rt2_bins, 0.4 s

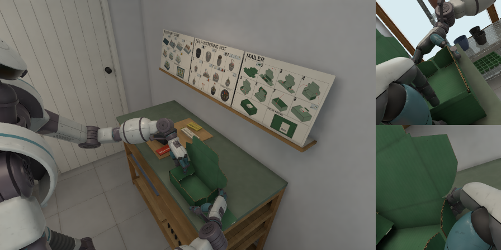R 636 -206 30, 5 85 -53, 100 0 9, 119, tips 20 -20 148, 29 144 144, 6 137 153. L 638 6 53, 2 -21 -98, -8 98 -21, 12, tips 21 -40 153, 22 -91 154, 9 -54 92. Base. Camera 220 -685 866, 47 69 -55, 83 -56 -1

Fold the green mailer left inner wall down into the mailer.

0 128 128 128 128 128 128 0 128 128 128 128 128 128 128 128 128 128 128 128 128 128 128 255 128 127 128 128 129 128 128 128 126 128 128 128
